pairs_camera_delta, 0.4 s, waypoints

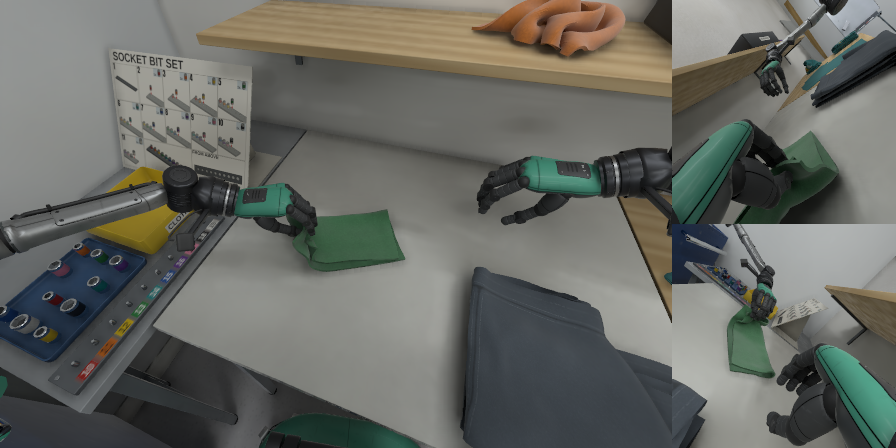R 286 -20 480, -35 48 80, -87 -48 -10, 34, tips 14 22 124, 21 71 126, 4 71 125, -12 72 122, -27 74 109. L -64 18 531, 52 52 67, -85 37 37, 2, tips 13 -44 121, 16 -62 126, 3 -60 126, -12 -53 122, -28 -54 110. Base. Head 8 42. Camera 1287, -2 -65 -76

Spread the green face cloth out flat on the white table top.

R: position x=+0 y=+0 z=+0 grip=-1 thumb thumb_x=+0 thumb_y=+0 thumb_z=+0 index index_x=+0 index_y=+0 index_z=+0 middle middle_x=+0 middle_y=+0 middle_z=+0 ring ring_x=+0 ring_y=-1 ring_z=+0 little little_x=+0 little_y=+0 little_z=+0 | L: position x=-19 y=+19 z=+20 rotation rx=-0.6 ry=+0.9 rz=-0.8 grip=-2 thumb thumb_x=+7 thumb_y=-29 thumb_z=-16 index index_x=+4 index_y=+24 index_z=-10 middle middle_x=+2 middle_y=+13 middle_z=-7 ring ring_x=+0 ring_y=+1 ring_z=+0 little little_x=+0 little_y=+0 little_z=+0 | head pan=-0.1 tilt=+0.0
